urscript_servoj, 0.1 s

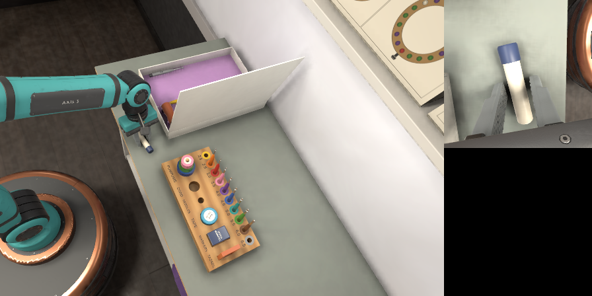R joints 2 -11 129 -14 63 -81, 497 -63 795, -2 -22 -98, -100 7 0, 29. Camera 230 -516 1743, 43 25 -87, 74 -64 18
servoj([0.0339, -0.1884, 2.2502, -0.2476, 1.1010, -1.4203])
rq_move(189)

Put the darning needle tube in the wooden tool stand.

servoj([0.1489, -0.1931, 2.2436, -0.0453, 1.0823, -1.6287])
